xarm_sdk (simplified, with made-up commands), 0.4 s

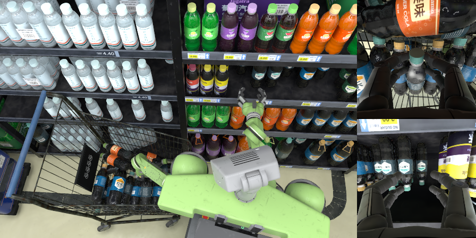R 577 37 1190, 95 19 -26, -19 98 0, 59, tips 18 -38 147, 18 37 147, -18 37 147, -18 -37 147. L 214 521 612, -2 -1 -100, 20 -98 0, 23, tips 18 19 146, 18 -20 146, -18 -28 146, -18 28 146. Base. Camera -251 86 2432, 43 17 -88, 27 -96 -5
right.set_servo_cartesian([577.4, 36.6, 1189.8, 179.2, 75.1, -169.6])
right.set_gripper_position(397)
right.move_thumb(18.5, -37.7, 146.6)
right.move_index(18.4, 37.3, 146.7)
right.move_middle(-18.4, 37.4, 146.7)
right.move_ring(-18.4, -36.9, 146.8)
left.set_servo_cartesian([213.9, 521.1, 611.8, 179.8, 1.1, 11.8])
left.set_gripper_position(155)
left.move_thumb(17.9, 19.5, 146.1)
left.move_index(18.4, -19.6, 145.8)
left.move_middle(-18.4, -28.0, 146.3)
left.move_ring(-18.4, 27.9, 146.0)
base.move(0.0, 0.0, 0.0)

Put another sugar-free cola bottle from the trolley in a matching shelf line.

right.set_servo_cartesian([576.6, 36.0, 1190.0, 179.0, 75.2, -169.8])
right.set_gripper_position(399)
right.move_thumb(18.5, -37.8, 146.6)
right.move_index(18.4, 37.1, 146.7)
right.move_middle(-18.4, 37.1, 146.5)
right.move_ring(-18.4, -37.2, 146.8)
left.set_servo_cartesian([196.9, 516.8, 664.9, 179.9, -8.8, 11.5])
left.set_gripper_position(52)
left.move_thumb(18.3, -15.9, 125.7)
left.move_index(18.4, 23.6, 118.2)
left.move_middle(-18.4, 21.2, 118.9)
left.move_ring(-18.4, -17.4, 121.5)
base.move(-0.2, -0.1, 0.1)
